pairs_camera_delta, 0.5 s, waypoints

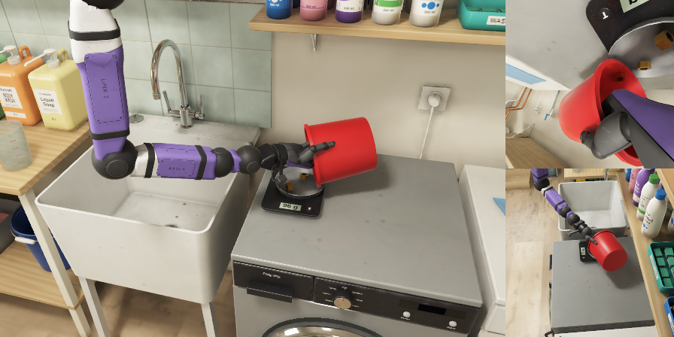R 213 -60 1133, 87 -45 -19, 37 36 85, 0, tips 16 41 121, 21 54 121, 4 51 123, -13 49 119, -27 51 106. Camera 1651, -2 -82 -58

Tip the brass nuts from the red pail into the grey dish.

position x=-3 y=+0 z=-1 rotation rx=+0.4 ry=+0.7 rz=-1.0 grip=+1 thumb thumb_x=-2 thumb_y=+30 thumb_z=-18 index index_x=+0 index_y=-7 index_z=-2 middle middle_x=+2 middle_y=-23 middle_z=-15 ring ring_x=+1 ring_y=-3 ring_z=-2 little little_x=+0 little_y=+0 little_z=+0
